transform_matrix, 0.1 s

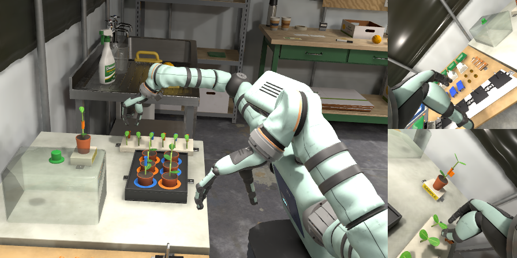R 580 -468 102, 0 2 -100, 99 -13 0, 9, tips 13 24 105, 13 54 106, 5 37 63. L 410 303 278, 0 0 -100, -100 0 0, 81, tips 13 10 103, 18 -89 104, 3 -90 105. Base. Camera 584 955 704, -14 -91 -40, -99 13 7
right matrix: 0.131 0.991 0.000 0.580 0.991 -0.131 0.020 -0.468 0.019 -0.002 -1.000 0.102; gripper: 0.009; thumb: 0.013 0.024 0.105; index: 0.013 0.054 0.106; middle: 0.005 0.037 0.063
left matrix: 0.001 -1.000 -0.001 0.410 -1.000 -0.001 -0.001 0.303 0.001 0.001 -1.000 0.278; gripper: 0.081; thumb: 0.013 0.010 0.103; index: 0.018 -0.089 0.104; middle: 0.003 -0.090 0.105
base: 0.000 0.000 0.000

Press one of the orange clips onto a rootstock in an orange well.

right matrix: 0.123 0.992 -0.001 0.587 0.992 -0.123 0.003 -0.511 0.002 -0.002 -1.000 0.093; gripper: 0.008
